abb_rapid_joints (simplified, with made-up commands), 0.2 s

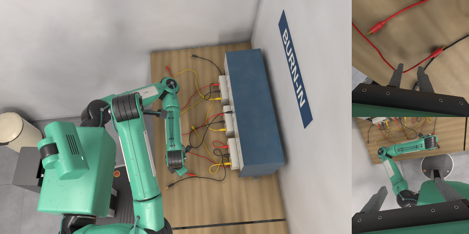R joints 128 -1 -60 83 -53 103 -83, 314 147 650, -3 26 -97, 11 -96 -26, 110. L joints 54 37 -79 125 60 -95 125, 404 110 45, 0 -1 -100, 66 -75 1, 32. Torso joints 707. Base. Camera 529 -246 1611, -9 38 -92, 100 5 -8
T_ROB_R: MoveAbsJ [127.7,-1.2,-59.6,82.7,-53.3,102.7,-83.0], v10, fine, tool0;
T_ROB_R: g_MoveTo 110.0;
T_ROB_L: MoveAbsJ [54.1,37.3,-79.4,124.8,60.0,-95.1,124.9], v10, fine, tool0;
T_ROB_L: g_MoveTo 32.5;
Set_torso [707.4];
Set_base [0.0,0.0,0.0];

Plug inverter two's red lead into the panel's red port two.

T_ROB_L: MoveAbsJ [55.1,37.2,-78.2,125.8,61.8,-96.6,125.5], v80, fine, tool0;
